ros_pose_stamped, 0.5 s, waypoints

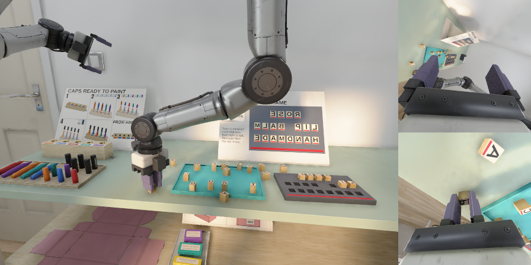R 63 30 827, 0 0 -100, 96 -30 0, 19. L 224 327 1194, 62 -66 -42, 27 -33 91, 94. Base. Camera -434 -331 1151, 89 38 -27, 39 -92 0
right_pose: {position: {x: 0.0634, y: 0.0299, z: 0.8273}, orientation: {x: -0.805, y: -0.593, z: 0.000, w: 0.000}}
right_gripper: {position: 0.0192}
left_pose: {position: {x: 0.2237, y: 0.3274, z: 1.1942}, orientation: {x: 0.788, y: 0.300, z: 0.204, w: 0.498}}
left_gripper: {position: 0.0940}
base: {forward: 0.0000, left: 0.0000, turn_left: 0.000}

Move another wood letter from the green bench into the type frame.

right_pose: {position: {x: 0.0647, y: 0.0263, z: 0.8542}, orientation: {x: -0.809, y: -0.588, z: -0.003, w: 0.002}}
right_gripper: {position: 0.0098}
left_pose: {position: {x: 0.2241, y: 0.3271, z: 1.1946}, orientation: {x: 0.790, y: 0.299, z: 0.203, w: 0.495}}
base: {forward: -0.0003, left: 0.0001, turn_left: 0.000}
